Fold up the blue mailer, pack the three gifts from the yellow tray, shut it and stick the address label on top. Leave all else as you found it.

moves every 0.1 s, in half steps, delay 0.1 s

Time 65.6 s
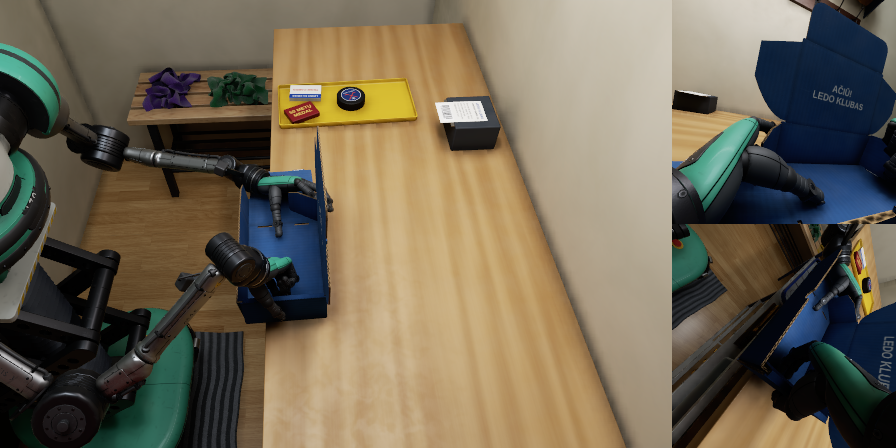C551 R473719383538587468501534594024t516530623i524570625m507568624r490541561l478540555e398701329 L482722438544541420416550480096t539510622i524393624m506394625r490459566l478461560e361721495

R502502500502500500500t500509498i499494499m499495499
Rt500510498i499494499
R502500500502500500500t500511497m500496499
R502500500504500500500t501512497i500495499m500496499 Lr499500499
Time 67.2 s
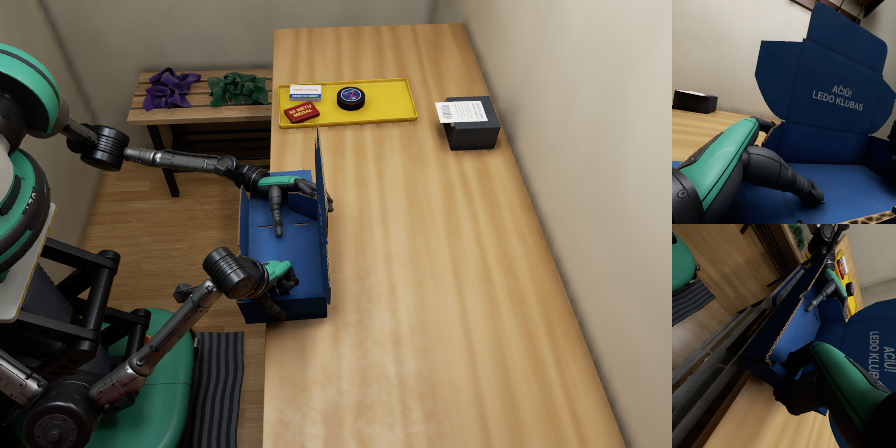C551 R473719382538590478501524597005t516537623i523557623m506557623r490543559l479541553e396703327 L482722438544541420416550480096t539510622i524392623m506394625r490459566l478461560e361721495

Rt502529486m500491496l500500499
R502498502t502528487i499492498r500500499 Lr500501499
R502496498t501524490i499494498m500493497r499500498l500501498
R502494496506500500500t499518493i500497499m499495498
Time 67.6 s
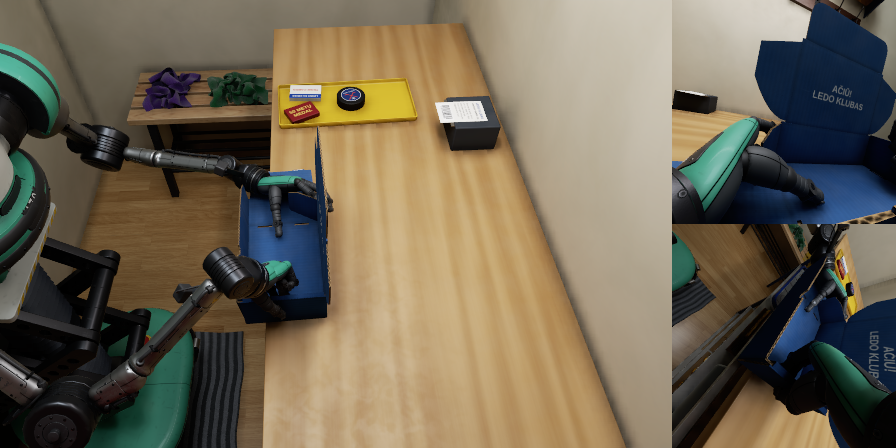C551 R473719382538590478501523597005t516537623i523557624m506557624r490543558l479541553e396702326 L482722438544541420416550480096t539510622i524392623m506394625r490460566l478461560e361721495

R502494496514500501500t499513495i500498499m499496498r500500498
R502498496518500499500t498510496i500498499m500497498
R502508498512500498500t498508497i500499499m500497498r500500499 Lr501500500
R502520498506500500500t498507498i500499500m500497499
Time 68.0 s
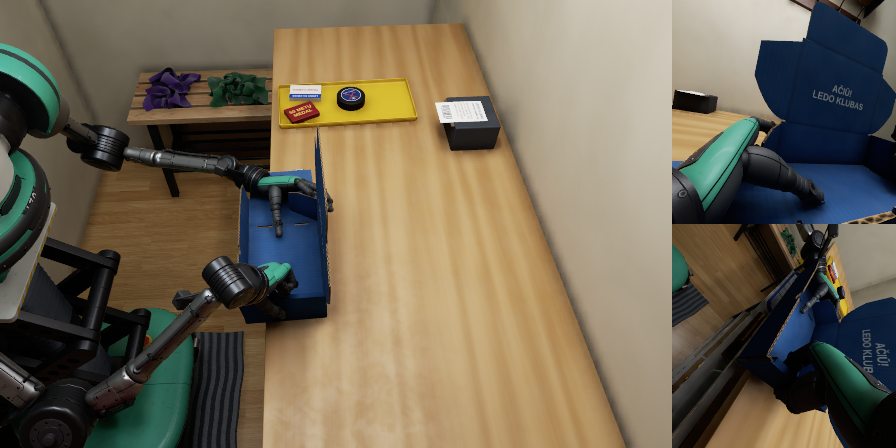C551 R473718381538591487501514599006t516538623i523559624m506559624r490544556l478542551e393704325 L482722438544541420416550480096t539510622i524392623m506394625r490460566l478461560e361721495

R502532498t498506498i500500501m500498500
R500538498i500501501m500499500
Rt500507498i499499500
R500534494 Li503498499
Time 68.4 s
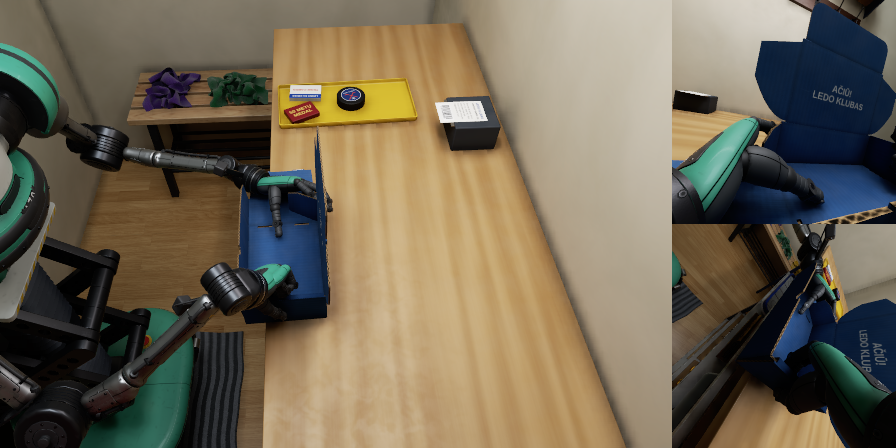C551 R473719382540591488501513599008t515535624i523559625m506558624r489543554l478542551e393705325 L482722438544541420416550479096t539510622i524392623m506394625r491460566l478461560e361721494

Rt501507498
Lr499500500
R500524494t500504499r500500501l500501500
R498500496t500501500l500500501 Li503499499
R498470496504498500500t500499500i500501500m500501500l500500501 Li503499499
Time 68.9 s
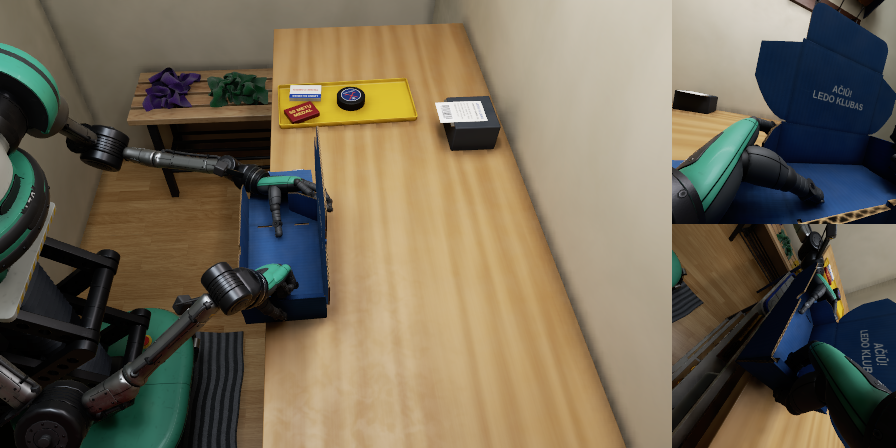C551 R473719382539591487501513599008t515535624i523558625m506558624r489543554l478542551e393704325 L482722438544541420416550480096t539510622i524392623m506394625r490460566l478461560e361721495

R498434496514492495500t500498500i500502500m500502500l501500500 Lt474507498
R500416492520484489500t500499500i500501500m500500499r500500499
R505424480519478485500t500499500i500501500m500501500
R511440470515476481500t500495500i500505500m500505500r500498502l501498502
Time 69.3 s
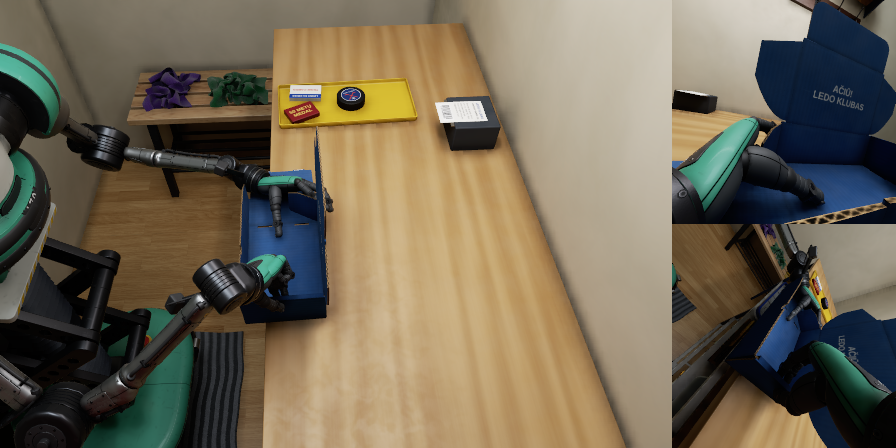C551 R473705381544590500493504600011t515533624i523560625m506559624r489543555l478542551e394702322 L482722438544541420416550480096t539510622i524393624m506394625r490460566l478461560e361721495

R516454461511474478500t500489500i501511500m500511501r500498506l500499503 Lt473506497
R520464457507472478500t500495500i501506500m500506501r500498505l500499504 Lt473506498i502497498
R526470457507472476500t500493500i501508500m500508501r500499507l500499503
R529472463507472476500i500503501m500503501l501498505 Li502497498
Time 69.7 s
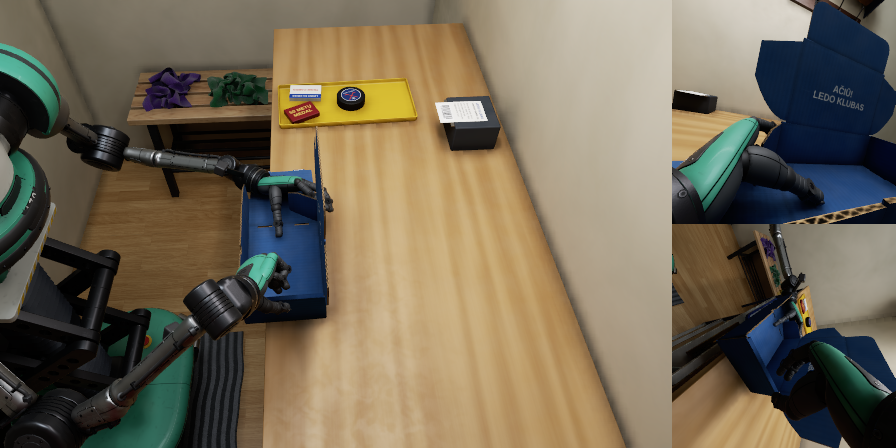C551 R476695373557581516474499596027t515526624i524568625m506567625r490541560l478541554e394699319 L482722438544541420416550479096t538510622i524393624m506394625r490460566l478461560e361721495

R535478469507472478500t500491501i500509501m500509501r500500504l501499504 Li502497498
R541484478509472478500t500496500i500503500m500503500l501500504 Li502497498
R549488486511472480500t500493500i500507500m500508500r500500502l501500502 Li502497498
R552492492511470480500t500498500i500502500m500502500 Lt477506498
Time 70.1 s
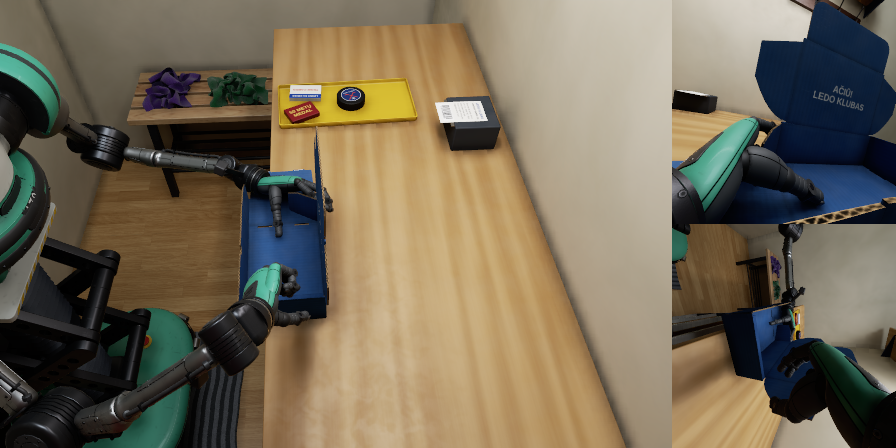C551 R484690368564569534454499589040t515519624i524574625m506574625r490541565l478539559e399695321 L482722438544541420416550480096t538510622i524393624m506394625r490460566l478461560e361721495

R554496496511470480500t500493500i500507500m500507500 Lt476506498
R548498510511472480500t501497500i500503500m500502500 Lt474506498
R532500539509474484500t501492500i500508500m500508500 Lt478506498i502496498
R516502555506480488500t500492500i500507500m500508500 Lt476506498
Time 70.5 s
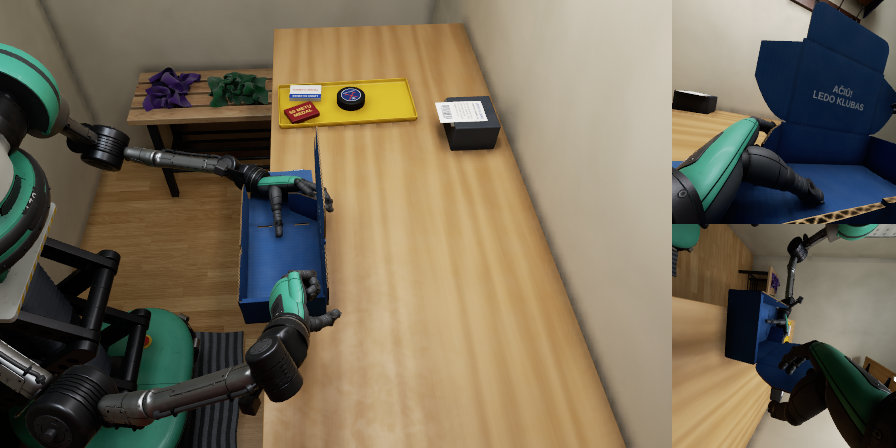C551 R494688370563556553436499577051t515514624i524580625m506580625r490540566l479539560e407688328 L482722438544541420416550480096t538510622i524393624m506394625r490460566l478461560e361721495

R507502536504488494500t500493500 Lt474506498
R489502514500498500500i500503500 Lt474506498
R453500512496508506500
R427500525492514510500 Lt474505498
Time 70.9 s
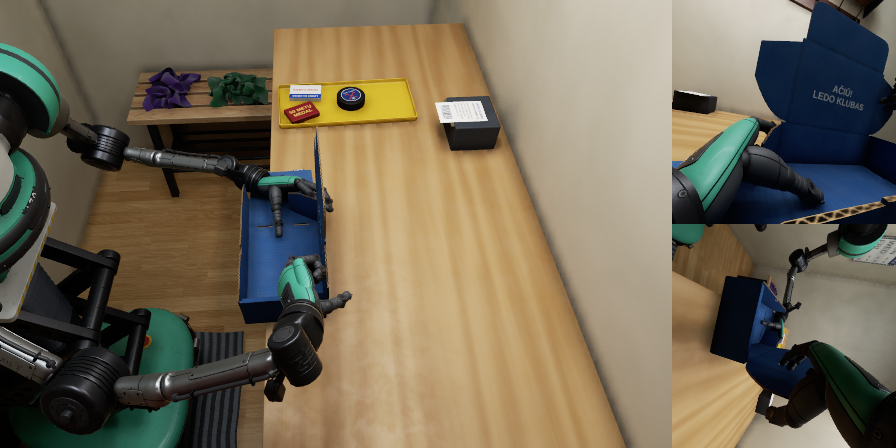C551 R493688377561553558431500572065t515507624i524587625m506587625r490540566l479539560e405692329 L482722438544541420416550480096t538510622i524392623m506394625r490460566l478461560e361721495

R424500545489518514500
R441500566487520518500
R463502583487522520500t498505501 Li503497498r501499500
R489504588489522518500t498506501
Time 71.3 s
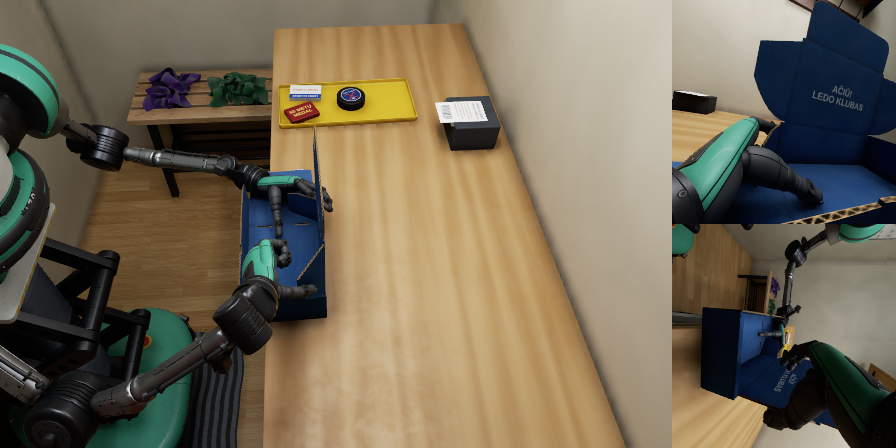C551 R478688386563564544442500582070t516502624i524587626m506587625r490540566l479539560e399699327 L482722437544541420416550480096t537510622i523392623m506394625r490460566l478461560e361721495

R517508589493520514500 Lt478506498
R543512584496516510500i500501500m500501500 Lt477506498
R565512569498512506500t500506500 Lt475506498i503498499r499501500
R566508549498506504500 Lt474505498
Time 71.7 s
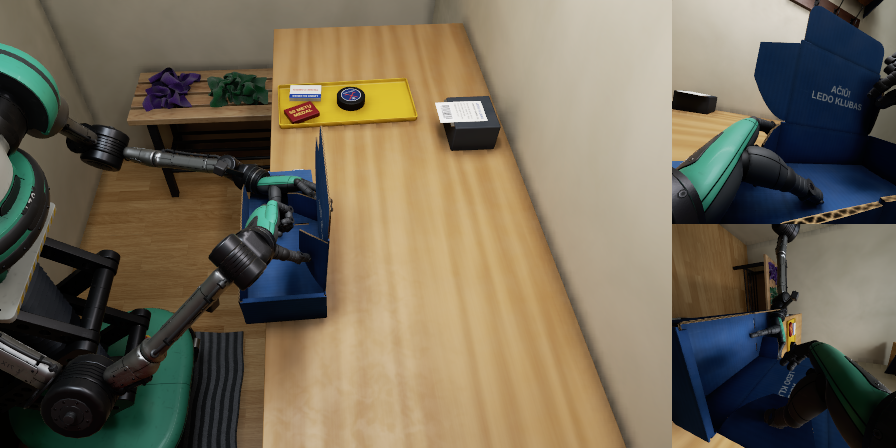C551 R483690403562572532454500589068t516505625i524587626m506588625r490540566l479539560e406696337 L482722438544541420416550480096t538510622i524391623m506394625r491459566l478461560e361721495

R541504524 Lt477506498
Rt497502500 Li503500499
Lt474505498i504501500
R494498498500504504500t496501500i500501500 Li504502500
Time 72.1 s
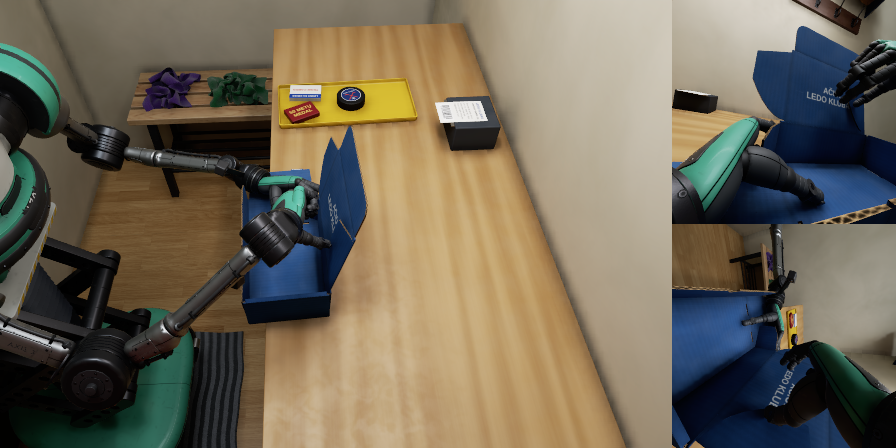C551 R489690408561573530456500590065t517508625i524588626m506588625r490540566l479539560e409693341 L482722438544541420416550479096t539510622i523389622m506394625r490460566l478461560e361721495

R470492489495512514500t496500500 Li504503501
R449486478491518522500t496498499m500501500 Lt477505498
R441484474489522528500t497497499i500501500 Lt476505498i503503500
R437484475491524528500t498493499i500504500m500504500 Lt474505498i503502500
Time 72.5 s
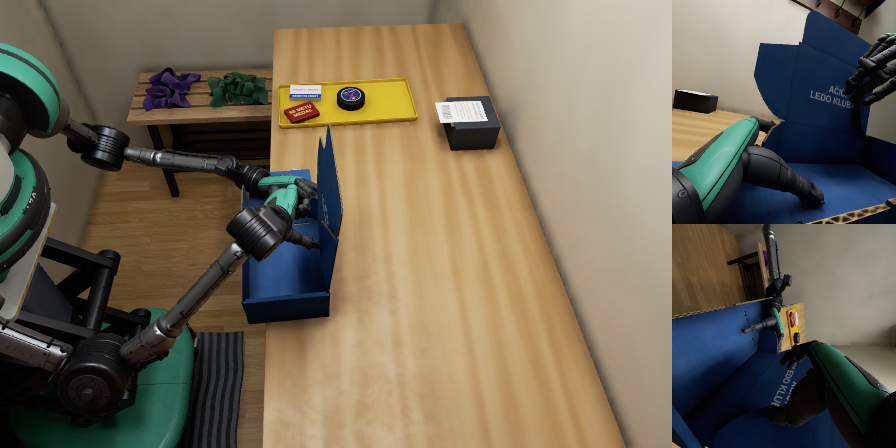C551 R482688405555581521465500594066t514507624i524589626m506589625r490540566l479539560e408693337 L482722438544541420416550479096t538510622i524391623m506394625r490460566l478461560e361721495

R431480479493526526500t499493500 Lt477505498i503502500
R437482483495524520500t500494500 Li503501500
R464490491t502498501
R490498496498504504500t502501500
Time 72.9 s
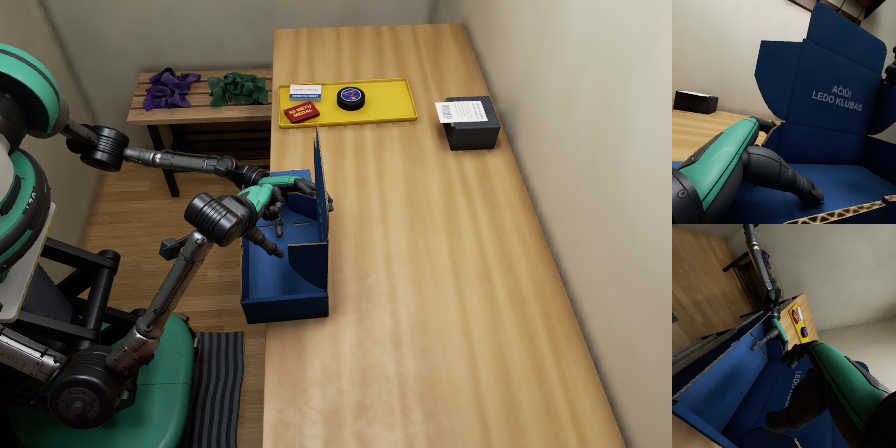C551 R468685401545589508482500598077t513500624i524592626m506592625r490540566l479539560e406694333 L482722438545541420416551479096t538510622i524393624m506394625r490460566l478461560e361721494

hold
R502502500500500502500t501501500
hold
Li502500499
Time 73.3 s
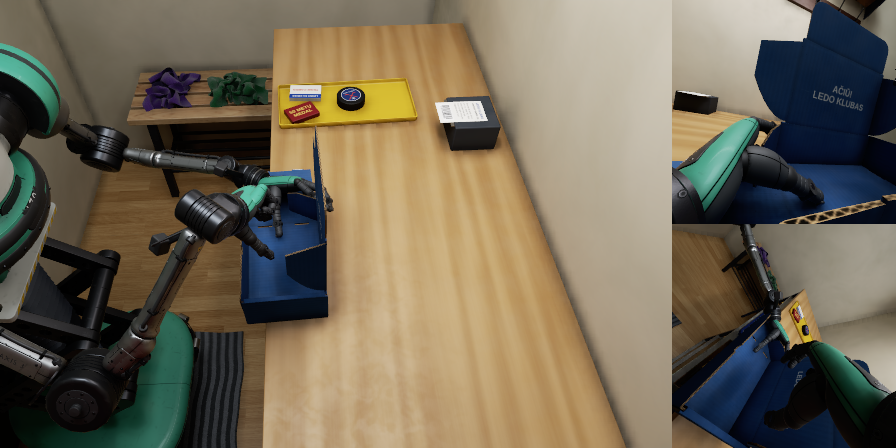C551 R467685400544590507483500598076t514501624i524592626m506592625r490540566l479539560e406694333 L482722438545541420416551479096t538510622i525393624m506394625r490460566l478461560e361721494

Rm500501500
R508528500500504502500t500498500i500503500m500503500
R516570503500510504500t500499500i500501500m500501500 Li502499499r501499500
R520600503500514506500t500495500i500504500m500504500
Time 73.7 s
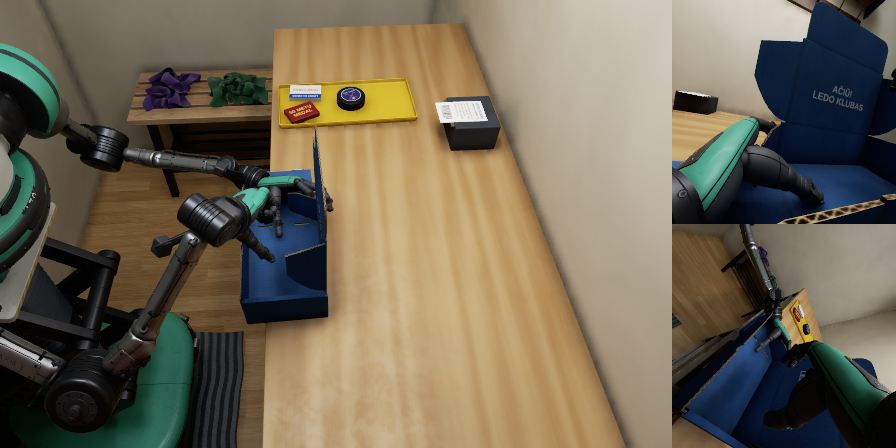C551 R469692401542590506486500599079t515500624i524594626m507594625r490540566l479539560e404697333 L482722438545541420416551479096t538510622i524393624m506394625r490460566l478461560e361721494

R520606503500514506500t500498500i500501500m500501500
R520604501500514506500t501494500i500506500m500506500e468540505
R518600503500514504500t501498500i500502500m500501500 Li501499499
R514586503500512504500t500497500i500504500m500504500 Lr499501500
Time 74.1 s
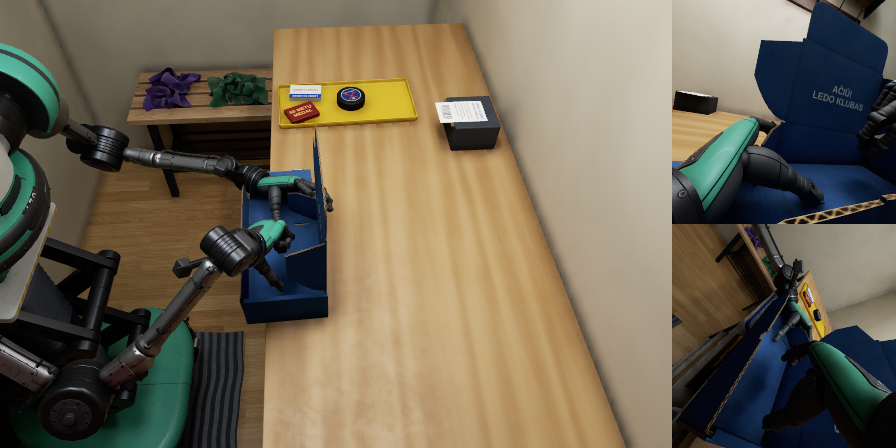C551 R472714401539592502496500600089t515495624i524599626m507598625r490540566l479539560e397705334 L482722438545541420416551479096t538510622i524393624m506394625r491459566l478461560e361721494

R510572502500508502500
R506558500 Li502499499
R504548500
R502538498 L502494504
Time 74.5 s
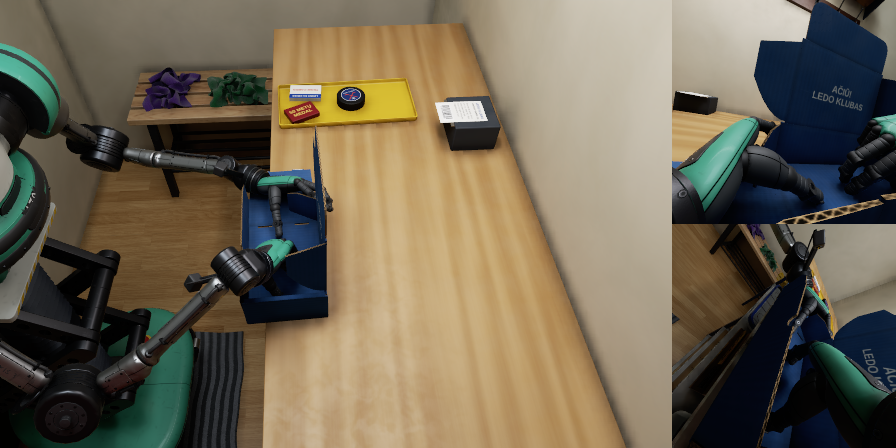C551 R473724401539592502500498600093t515493624i522603625m507600625r490540566l479539560e393709334 L482722438545541420417551479096t538510622i523392623m506394625r490460566l478461560e361721494

Ri502497501 L507462516508504498500
Rt503500501i503496501 L509450534506506506500t481506498i503498499
R506532498 L506462548503504518500t490502500i502496498
Ri504495501 L502472558505504526500t497498502i503491496
